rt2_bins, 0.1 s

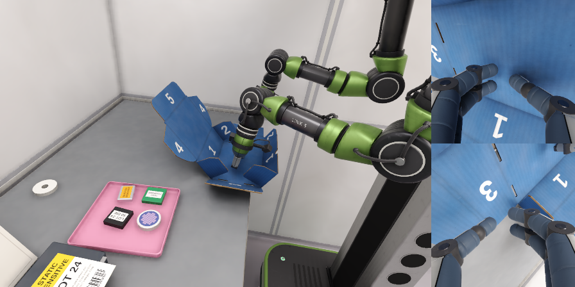R 414 -232 75, 44 42 -79, 34 74 58, 15, tips 0 -17 146, 12 14 146, -12 15 146. L 426 -35 26, 8 -49 -87, 19 86 -46, 14, tips 0 16 145, 12 -15 147, -12 -15 146. Base. Camera 412 665 512, 11 -84 -53, -98 -17 6

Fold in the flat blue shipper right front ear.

0 110 127 129 117 120 128 225 128 128 128 128 128 128 128 128 128 128 128 128 128 128 128 189 128 128 129 128 128 128 128 128 128 128 128 128
